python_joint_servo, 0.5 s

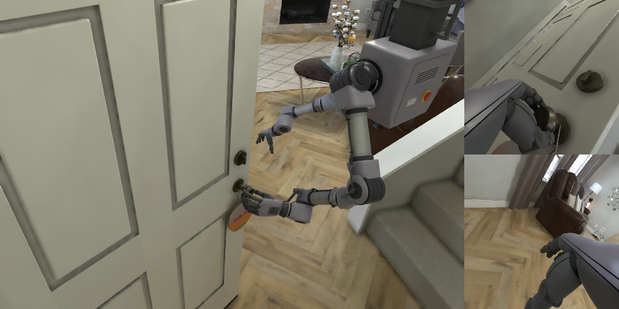R joints 42 -21 14 130 28 -132, 569 65 728, 0 0 -100, 100 0 0, 96, tips 15 -12 123, 26 105 124, 5 106 125, -16 106 122, -40 102 103. L joints -45 15 96 67 69 35, 186 482 890, 98 22 0, 21 -92 -33, 43, tips 15 -18 124, 23 -76 125, 5 -75 126, -13 -68 122, -33 -69 109. Torso joints 534. Base. Camera -583 1150 1820, 65 -48 -59, -57 -82 4
right.servo_j([0.727, -0.362, 0.238, 2.275, 0.481, -2.304])
right.gripper.move(0.096)
right.move_thumb(0.015, -0.012, 0.123)
right.move_index(0.026, 0.105, 0.124)
right.move_middle(0.005, 0.106, 0.125)
right.move_ring(-0.016, 0.106, 0.122)
right.move_little(-0.040, 0.102, 0.103)
left.servo_j([-0.787, 0.257, 1.674, 1.172, 1.202, 0.603])
left.gripper.move(0.043)
left.move_thumb(0.015, -0.018, 0.124)
left.move_index(0.023, -0.076, 0.125)
left.move_middle(0.005, -0.075, 0.126)
left.move_ring(-0.013, -0.068, 0.122)
left.move_little(-0.033, -0.069, 0.109)
torso.move(0.534)
base.move(0.000, 0.000, 0.000)

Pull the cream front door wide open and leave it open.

right.servo_j([0.726, -0.364, 0.237, 2.270, 0.481, -2.298])
left.servo_j([-0.793, 0.260, 1.676, 1.176, 1.203, 0.607])
left.gripper.move(0.028)
left.move_thumb(0.022, -0.061, 0.107)
left.move_index(0.021, -0.050, 0.118)
left.move_middle(0.005, -0.058, 0.121)
left.move_little(-0.033, -0.068, 0.109)
base.move(-0.136, 0.012, -0.099)
